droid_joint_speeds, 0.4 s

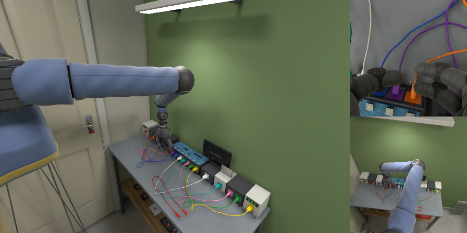R joints 87 22 -120 85 -69 -1 69, 777 -154 77, -6 -15 -99, 8 98 -16, 15, tips 0 -19 159, 15 18 160, -15 19 160. Torso joints 891. Base. Camera 37 -882 814, 69 60 -41, 66 -75 1

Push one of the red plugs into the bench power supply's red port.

[-0.06, 0.62, 0.11, 0.52, 0.18, -0.21, 0.71, 0.88, 0.000, -0.005, 0.000, 0.000, 0.004, -0.001, 0.000, 0.004, 0.000, 0.013, 0.000, 0.000, 0.000]
